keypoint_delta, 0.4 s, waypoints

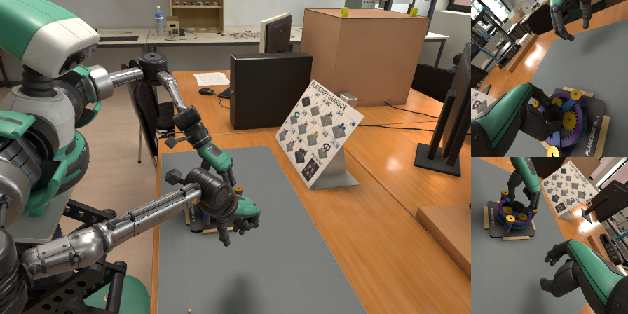R 3 517 563, 0 100 1, 57 0 82, 33, tips 14 23 124, 24 71 125, 7 71 125, -10 40 66, -22 39 59. L -46 549 789, -1 100 0, -89 -1 46, 33, tips 18 -21 124, 17 -70 125, 5 -68 124, -11 -43 56, -22 -42 51. Base. Camera 1377, 1 49 87, 100 -2 0

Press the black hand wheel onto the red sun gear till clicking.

R500500500502500503497500496t499500500i500500500m500500500r500500500l500500500 L499497500515500491486500506t505444469i503531489m500526487r500500500l500500500 B500500500
